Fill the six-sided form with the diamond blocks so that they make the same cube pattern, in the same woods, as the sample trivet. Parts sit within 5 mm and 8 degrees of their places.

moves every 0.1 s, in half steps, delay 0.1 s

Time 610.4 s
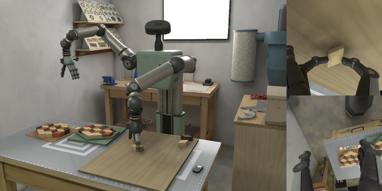C514 R362575721500600500582500443126t500425645i523574647m500574647r477574647e417495775 L488646566500600500516500401030t500527628i523400631m500479629r477399631e544546608

Li500506505m500503500r500506505
Li500507505r500506505
L504496501i500507505r500507505
L504490501r500507504
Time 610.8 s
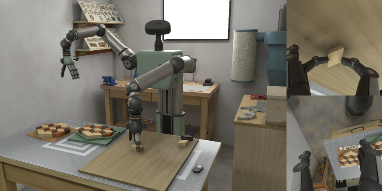C514 R362575721500600500582500443126t500425645i523574647m500574647r477574647e417495775 L488646566500600500516500401030t500526629i523408637m500479630r477406636e544545608

L504476501t500496499i500505503m500504499r500505503
L502460502m500505499r500505503
L499452508
L495452517i500502501r500503502
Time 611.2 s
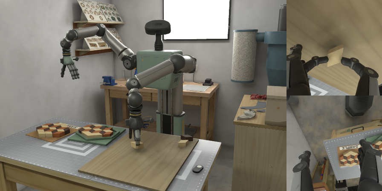C514 R362575721500600500582500443126t500425645i523574647m500574647r477574647e417495775 L488640566500600500516500401029t500525629i523413641m500478631r477413641e545543609

L484462535
L470474552
L455482572
L446484586
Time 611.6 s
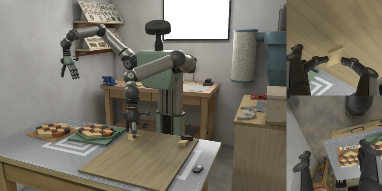C514 R362575721500600500582500443126t500425645i523574647m500574647r477574647e417495775 L482633575500600500516500401029t500525629i523415641m500478631r477415642e545538609

L443488593500502502500
L443492595e463492518
L445494592
L445496592
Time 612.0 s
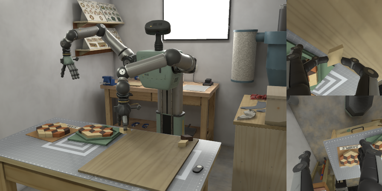C514 R362575721500600500582500443126t500425645i523574647m500574647r477574647e417495775 L469631595500600500515500401029t500525629i523415641m500478631r477415642e539535612

L443498593
L443502593
L442504591
L443506593500502502500e438504541
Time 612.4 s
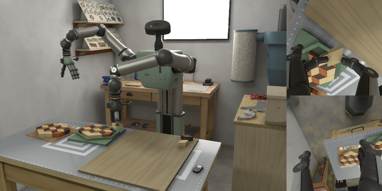C514 R362575721500600500582500443126t500425645i523574647m500574647r477574647e417495775 L456631615500600500515500401029t500525629i523415641m500478631r477415642e529536618

L448508588e437494549
L451510583e440498551
L461512567
L472512549
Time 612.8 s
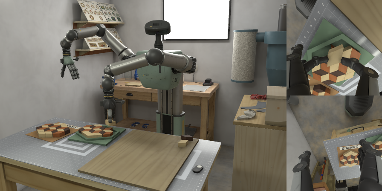C514 R362575721500600500582500443126t500425645i523574647m500574647r477574647e417495775 L444634633500600500515500401029t500525629i523415641m500478631r477415642e516536627

L483510531
L493506517
L499502506
hold
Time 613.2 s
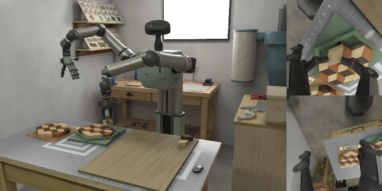C514 R362575721500600500582500443126t500425645i523574647m500574647r477574647e417495774 L440636639499600500515500401029t500525629i523415641m500478631r477415642e511538631

hold
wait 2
Li500501500m500506497
hold
hold
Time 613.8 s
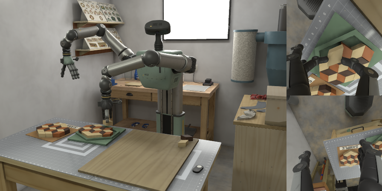C514 R362575721500600500582500443126t500425645i523574647m500574647r477574647e417495775 L440636639499600500515500401029t500525629i523416642m500479631r477415642e511538632

hold
L502506502502502498500
L502512500504502497500
L502516500504500497500
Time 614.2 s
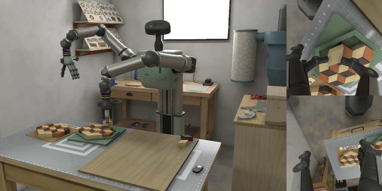C514 R362575721500600500582500443126t500425645i523574647m500574647r477574647e417495775 L440637639500600501514501401029t500525629i523416642m500479631r477415642e511539632

L502516500
L502514500
L502512498
L502514498
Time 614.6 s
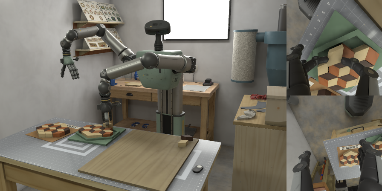C514 R362575721500600500582500443126t500425645i523574647m500574647r477574647e417495775 L440641639501600502514502401029t500525629i523416642m500479631r477415642e509541633

L502516500
L504512501
L504506501
L504502499
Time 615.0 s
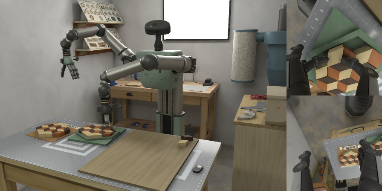C514 R362575721500600500582500443126t500425645i523574647m500574647r477574647e417495775 L440644638501600502514502401029t500525629i523416642m500479631r477415642e509544633

L504502499
hold
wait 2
L502498500t500499500m500503499
Lt500500499m500501500
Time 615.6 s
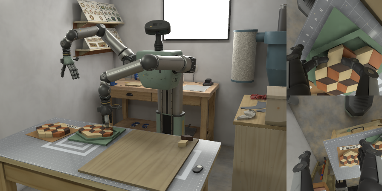C514 R362575721500600500582500443126t500425645i523574647m500574647r477574647e417495775 L440644638501600502514502401029t500525629i523416642m500479631r477415642e509544633

L502496500t500501500m500499500
L504494501
L506486501t500502500i500499499m500498500r500499499
L512478500t500505500i500491495m500494500r500491494
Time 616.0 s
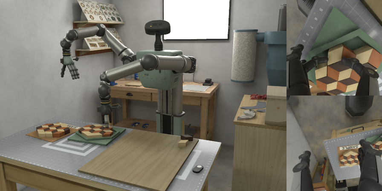C514 R362575721500600500582500443126t500425645i523574647m500574647r477574647e417495775 L440644638501600502514502401031t500526629i523416642m500478631r477415642e509544633

L525470494t500506500i500489493m500493499r500487491
L544470486t500504500i500489493r500486491
L567472477i500491493
L584480472500502500500i500493495r500494495e568476448
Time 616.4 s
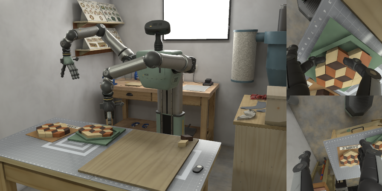C514 R362575721500600500582500443126t500425645i523574647m500574647r477574647e417495775 L446638636501600502514502401042t500531629i523404635m500472630r477402633e514540629

L596486466i500494496e577476449
L602488465e585482449
L602492465500500500500e586486455
L602492467i500499499r500499499
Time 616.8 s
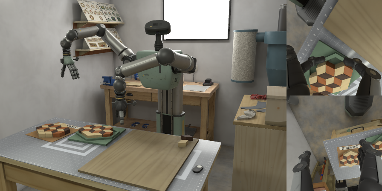C514 R362575721500600500582500443126t500425645i523574647m500574647r477574647e417495775 L466635629500600502513502401043t500531629i523398630m500471630r477398630e531535617

L602494467
L602496465500502500500
L603498462
L604498464e593494484
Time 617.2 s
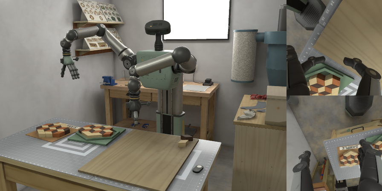C514 R362575721500600500582500443126t500425645i523574647m500574647r477574647e417495775 L488634621500600502512502401043t500531629i523399631m500471630r477398629e552533609

L602498465
L602500467
L602500465498500498500
L604502464
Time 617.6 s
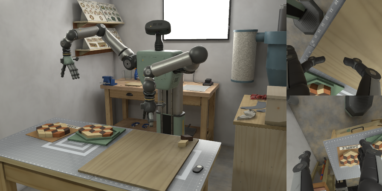C514 R362575721500600500582500443126t500425645i523574647m500574647r477574647e417495775 L509634613500600502512502401043t500531629i523399631m500471630r477398629e574532606

L602504465e595510510
L602504465500502500500e596508518
L604504466e595514525
L602506467e592522527
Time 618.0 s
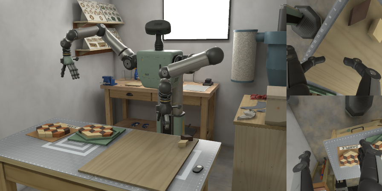C514 R362575721500600500582500443126t500425645i523574647m500574647r477574647e416495774 L531635605500600501511501401043t500531629i523399631m500471630r477398629e596534609

L598510467e582526529
L588512469
L573514476
L556514482
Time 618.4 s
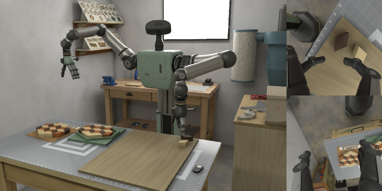C514 R362575721500600500582500443126t500425645i523574647m500574647r477574647e416495774 L551638598499600501511501401043t500531629i523399631m500471630r477398629e616540615

L537512490
L519508495
hold
hold
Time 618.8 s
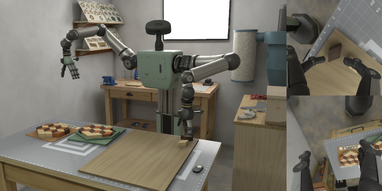C514 R362575721500600500582500443126t500425645i523574647m500574647r477574647e416495774 L558640596500600501511501401043t500531629i523399631m500471630r477398629e622544619

L500498502
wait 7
L500498502
hold
hold
L498512502498502500500
